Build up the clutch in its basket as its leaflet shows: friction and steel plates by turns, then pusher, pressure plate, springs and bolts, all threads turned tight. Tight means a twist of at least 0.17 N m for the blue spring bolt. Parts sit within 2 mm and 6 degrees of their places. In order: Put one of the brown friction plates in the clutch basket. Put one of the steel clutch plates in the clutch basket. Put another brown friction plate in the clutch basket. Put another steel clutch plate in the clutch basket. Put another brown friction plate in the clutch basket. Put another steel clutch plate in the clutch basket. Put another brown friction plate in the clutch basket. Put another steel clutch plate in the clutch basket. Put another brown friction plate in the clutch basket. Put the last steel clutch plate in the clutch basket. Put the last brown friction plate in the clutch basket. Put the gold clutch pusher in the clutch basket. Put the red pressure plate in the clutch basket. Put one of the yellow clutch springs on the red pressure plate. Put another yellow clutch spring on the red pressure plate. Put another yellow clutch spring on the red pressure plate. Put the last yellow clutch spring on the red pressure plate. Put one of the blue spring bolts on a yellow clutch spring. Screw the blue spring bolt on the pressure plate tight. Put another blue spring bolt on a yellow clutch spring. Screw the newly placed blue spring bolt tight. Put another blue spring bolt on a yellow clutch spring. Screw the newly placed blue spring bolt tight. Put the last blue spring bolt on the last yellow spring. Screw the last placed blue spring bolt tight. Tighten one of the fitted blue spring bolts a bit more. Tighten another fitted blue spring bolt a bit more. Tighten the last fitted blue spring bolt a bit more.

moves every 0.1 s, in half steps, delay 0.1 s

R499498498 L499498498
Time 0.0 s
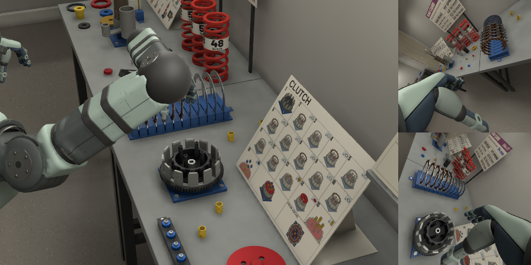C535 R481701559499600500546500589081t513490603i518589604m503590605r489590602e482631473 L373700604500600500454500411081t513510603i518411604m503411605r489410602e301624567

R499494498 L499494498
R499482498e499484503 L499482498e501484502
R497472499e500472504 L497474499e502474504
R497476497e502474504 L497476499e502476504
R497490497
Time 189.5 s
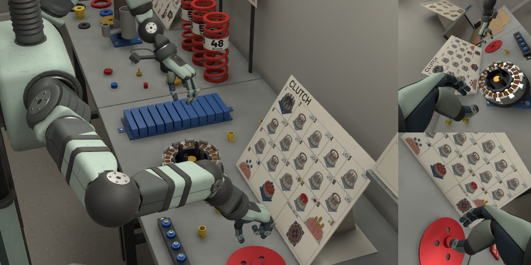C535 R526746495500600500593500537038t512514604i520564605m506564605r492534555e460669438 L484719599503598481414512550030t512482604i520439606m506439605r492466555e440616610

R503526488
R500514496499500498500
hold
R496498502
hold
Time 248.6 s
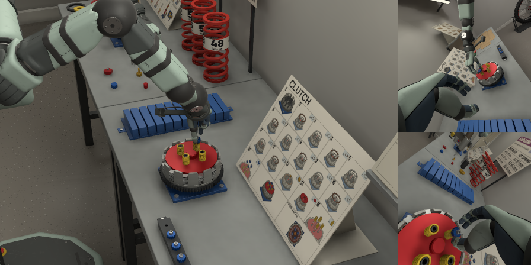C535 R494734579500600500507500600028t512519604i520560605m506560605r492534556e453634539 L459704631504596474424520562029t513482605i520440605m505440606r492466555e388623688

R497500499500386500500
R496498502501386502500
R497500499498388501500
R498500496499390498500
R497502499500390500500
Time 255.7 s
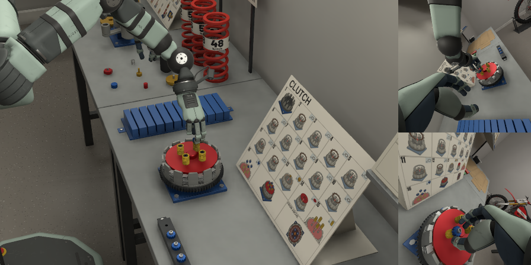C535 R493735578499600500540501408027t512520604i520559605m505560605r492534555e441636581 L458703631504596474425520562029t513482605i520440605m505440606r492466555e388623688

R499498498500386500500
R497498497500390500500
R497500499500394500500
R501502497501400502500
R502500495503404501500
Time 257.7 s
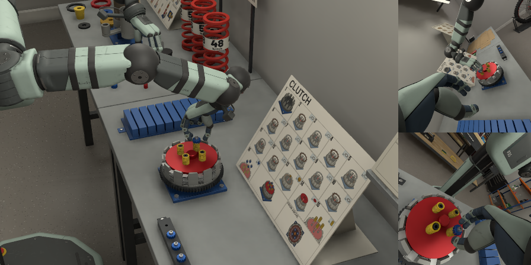C535 R495736578500600501400500501027t512520604i520559605m505560605r492534555e461667553 L459704631504596474424520562029t513482605i520440605m505440606r492466555e387623688

R494506502497388499500t500504500i500495500m500495500e483496581
R496504500498406501500m500495500e482496564
R497500499500450500500t500503500m500495500
Rt500503501i500500499m501500500
Ri500500499
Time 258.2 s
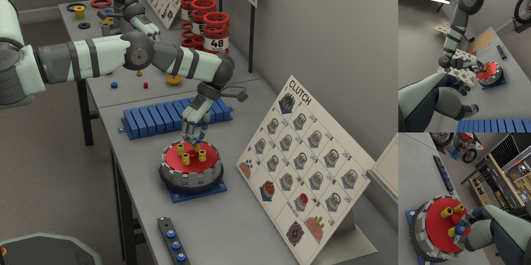C535 R494737579499600500427500431020t512523604i520557606m505555606r492534555e458666566 L458704631504596474424520562029t513482605i520440605m505440606r492466555e388623688

Rt501500500i500497500m500498499
Rt501504498i500495499m500494498r500500499
Rt501509496i499492498m500492497r500500497
Rt501512496i499491498m500490497
R497498499500504500500
R497498499r500500498
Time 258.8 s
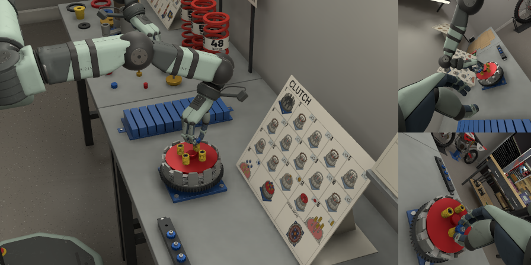C535 R494737578500600500428500431015t513527603i520555605m506555605r492534553e458666566 L459704631504596474424520562029t513482605i520440605m505440606r492466555e388623688

R497498499499532498500r500500498
R497500499499578498500t501512496r500500498
R499500498502606499500r500500498
R499498498502612499500
R497498499500614500500r500501498
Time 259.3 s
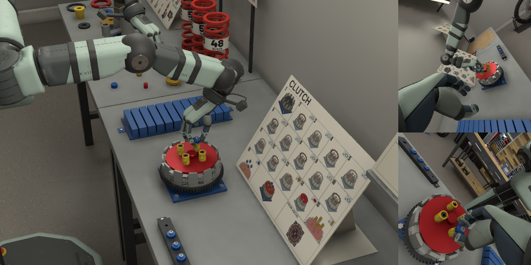C535 R494737578500600500403500475015t513527604i521554605m506554606r492534550e460664557 L459704631504596474424520562029t513482605i520440605m505440606r492466555e388623688

R497500499500614500500
R497500499499612498500t501509497i498494498m499493497r500501498
R497498499499612498500t500508498i499495498m499494497
R497500499502612499500t500507498i499496499r500501499
R500500500502612499500m500495498
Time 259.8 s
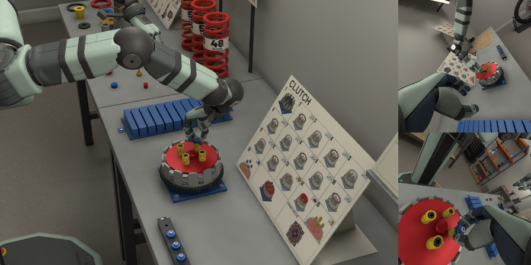C535 R494737578500600499433500574015t513526604i520554605m505554605r492535547e459649539 L459704631504596474424520562029t513482605i520440605m505440606r492466555e388623688

R500498500499612498500t500509497
R497498499499612498500t501511497i499495499
R497500499499612498500t501512496i499494498m500494498e476464469
R498500501499612498500t501513496m500493497
R498500501499606498500
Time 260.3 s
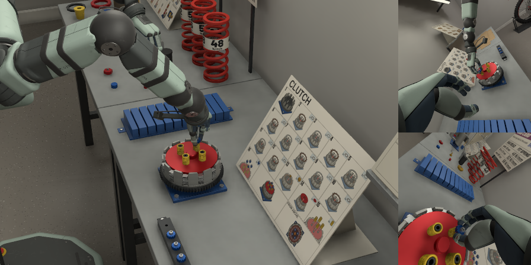C535 R494737578499600500535501594015t513526604i520554605m505554605r492536547e452635526 L459704631504596474424520562029t513482605i520440605m505440606r492466555e388623688

R500498500499600498500
R500498500499594498500
R500498500499592498500t501511497
R500498500499592498500t501508498i499496499m500495499
R500498500499596498500
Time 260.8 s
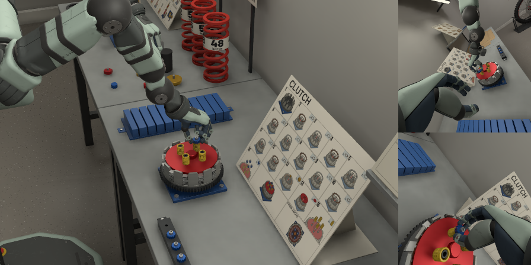C535 R493737578499600500597501526015t513526604i521554605m505554605r492536547e450629540 L459704631504596474424520562029t513482605i520440605m505440606r492466555e388623688

R501498497499604498500t501510497
R501496497499610498500t502512496m499494497
R501496497499612498500t502514495i498495498m499494497
R501498497499614498500
R500498496499616498500t502515496i499494499m500493498
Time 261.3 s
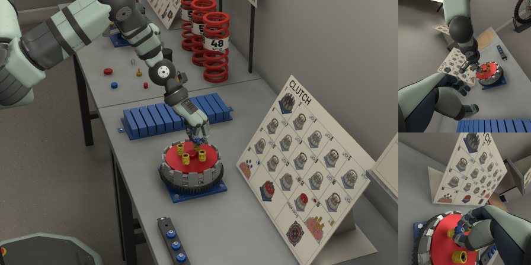C535 R494737578500600500575500434015t513525604i520553605m505553605r492536547e449636566 L459704631504596474424520562029t513482605i520440605m505440606r492466555e388623688

R500498496500614500500e495568563
R500498496500608500500e486572567
R500498496501602497500e490588559
R501500497504596498500t503514496i499496498m500494497e493584540
R502500499504594498500t503512497i499496499m500495498e499574518
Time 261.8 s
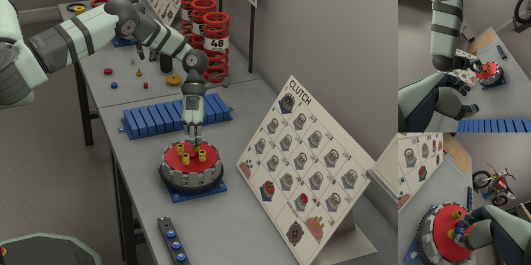C535 R494737578500600499480499402015t512525604i520552605m505553606r492536547e448655582 L458704631504596474424520562029t513482605i520440605m505440606r492466555e388623688

R499498498502600499500t503510497i499496499
R499500498503606501500t503511496m500493497e531542456
R500500496503610501500t502510497e540512431
R500498496503608501500t501508498i499495499m500494498
R500498496503570501500t500503499i500498499m500498499e523520457
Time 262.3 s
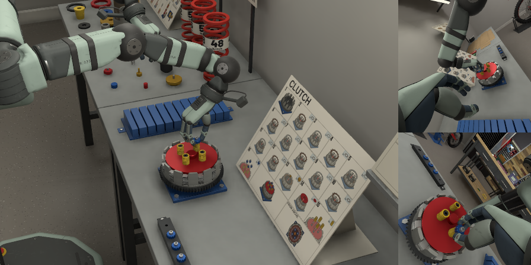C535 R494737578501600499407500462015t513526604i520554606m505554605r492536547e453667577 L459704631504596474424520562029t513482605i520440605m505440606r492466555e388623688

R498496496503526501500t499500500i500501500m500501500
R499494498t500499500
R499494498i500501500m500501500
R498494496t501499500i500501500
R497494497500494500500t500497500i500502500m500502500
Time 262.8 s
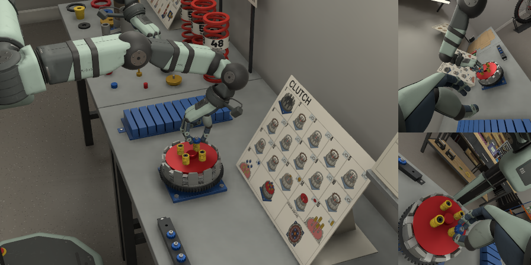C535 R494737578500600500400500493019t513525604i521557606m506556606r492536547e456668571 L459704631504596474424520562029t513482605i520440605m505440606r492466555e388623688

R497492497500456500500t500495500i499504499m500505499r500499502
R497490499500412500500r500499504
R496490502500390500500i500502500m500502500r500499504
R496494500500388500500t500498500r500499505
R495496498500388500500i500499500m500499500r500499504
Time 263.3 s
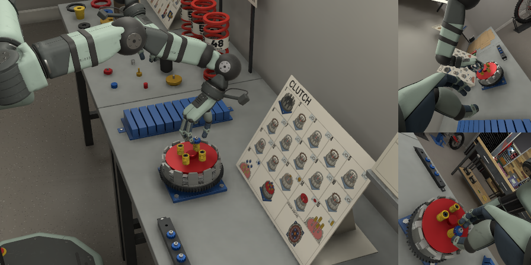C535 R494735578500600500419500441028t513520604i520560605m506561605r492535550e451660580 L459704631504596474424520562029t513482605i520440605m505440606r492466555e388623688

R497498497500386500500r500499504
R497498497500388500500
R497500497500388500500e475436493
R497500497500388500500e499442461
R500498496499388498500e506444447
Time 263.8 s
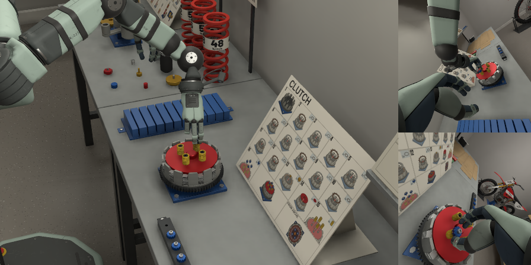C535 R494735579499600500515500401028t513519604i520559605m506560605r492533555e440640585 L458704631504596474425520562029t513482605i520440605m505440606r492466555e388623688

R501498497499386498500
R499498498500386500500
R497498497500390500500
R497500497502392499500
R499500498503398501500
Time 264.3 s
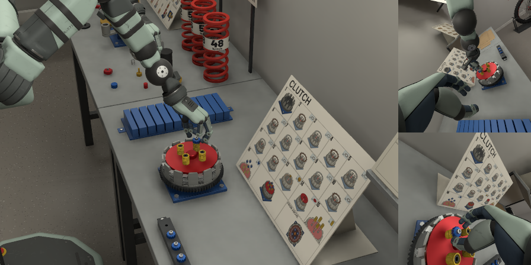C535 R493735578499600499594500467028t513519604i520559605m506560605r492533555e440626572 L458704631504596474425520562029t513482605i520440605m505440606r492466555e388623688

R501500497500404500500
R502500495500404500500
R502500495501404502500
R501500497501400502500
R502500499503394501500
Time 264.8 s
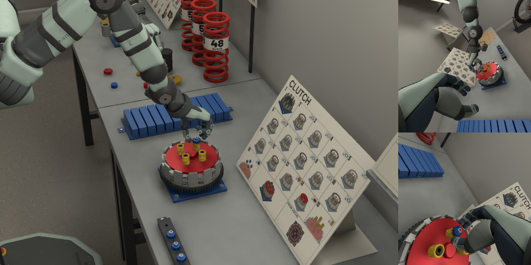C535 R493735578499600499582501557028t513519604i520559605m506560605r492533555e446624548 L459704631504596474424520562029t513482605i520440605m505440606r492466555e388623688

R502500499503390501500
R501500497500386500500
R499500498500386500500
R499500498500386500500
R499500498500388500500
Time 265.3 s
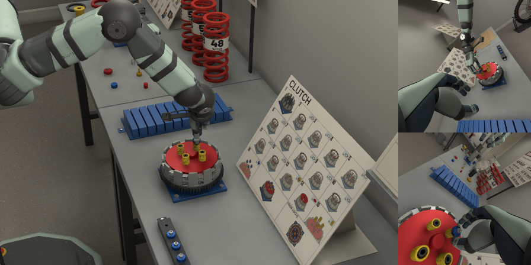C535 R494735578500600500479500598028t513519604i520559605m506560605r492533555e457642541 L459704631504596474424520562029t513482605i520440605m505440606r492466555e388623688

R498498501498388501500
R496500500498388501500
R497500499498388501500e516598526
R497500499500388500500
R496502500500388500500e496552561
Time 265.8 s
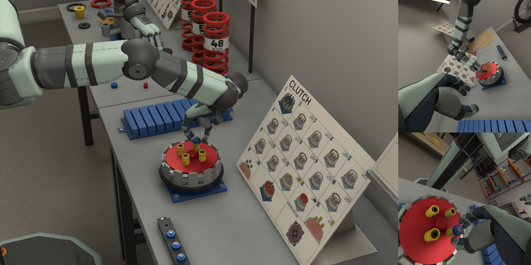C535 R495735578500600500403500526028t513519604i520559605m506560605r492533555e462666548 L459704631504596474424520562029t513482605i520440605m505440606r492466555e388623688

R494506501498388501500t500501500i500499500m500498500e491518574
R494506502497388499500t500504500i500496500m500495500e484496579
R496502502499400498500e483490573
R496500500498442501500i500496500m500495500
R497500497498482501500t500503500i500501500m499500500
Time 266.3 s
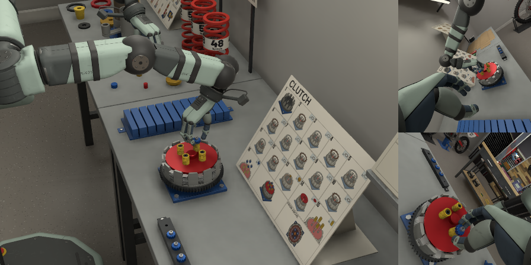C535 R494737578500600500422500437022t513522604i520557605m506557605r492533555e458666564 L459704631504596474425520562029t513482605i520440605m505440606r492466555e388623688

Rt500503501m500501500
hold
Rt499500500i500499500m500498499
Rt500504498i499496499m500495498r500500499
R495498498t501508497i499494499m500493498r500500497
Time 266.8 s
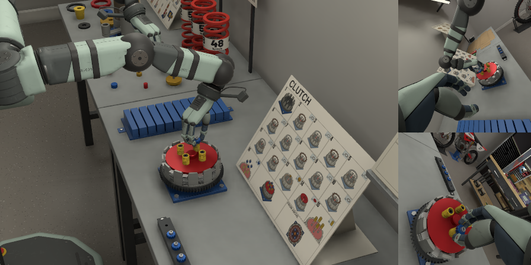C535 R494737578500600500428499431020t513525605i520558605m505557606r492533555e458666566 L459704631504596474424520562029t513482605i520440605m505440606r492466555e388623688

Rt501504499i500497500m500496499
R497498497t500505499i500497500m500496499
Rt500507498i500497499m500495498r500500498
Rr500500498
Rt501510497i499495499m499493498r500500498
Rr500500498
R495498498502502499500r500500498
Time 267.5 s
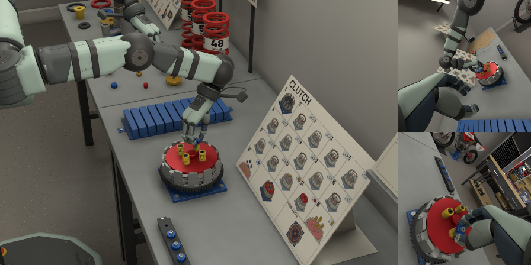C535 R494737578500600500428499431016t513526604i520555605m505555605r492534551e458666566 L459704631504596474424520562029t513482605i520440605m505440606r492466555e388623688

Rt501510497r500501498
R495498498500502500500
R497498497500530500500t501511497r500501499
R497498497500574500500r500501499
R497498497500598500500t501512496i500495498
